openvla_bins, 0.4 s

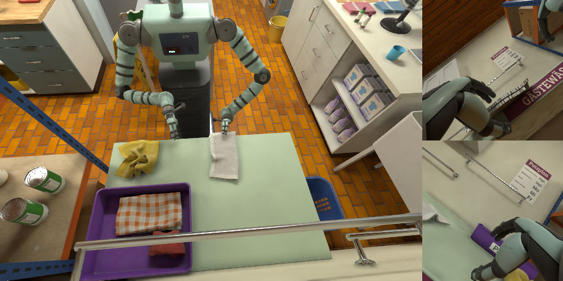R -169 -26 948, 25 93 28, 6 27 -96, 63, tips 12 1 105, 18 77 105, 3 77 105. L 67 -33 1030, -13 94 -32, -2 32 95, 50, tips 13 -9 104, 17 -72 106, 4 -70 105. Base. Camera 1716, 1 -50 -86

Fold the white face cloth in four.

128 128 128 128 128 128 200 128 128 128 128 128 128 128 128 128 128 127 125 126 127 128 121 128 125 128 128 132 128 128 132 128 128 128 128
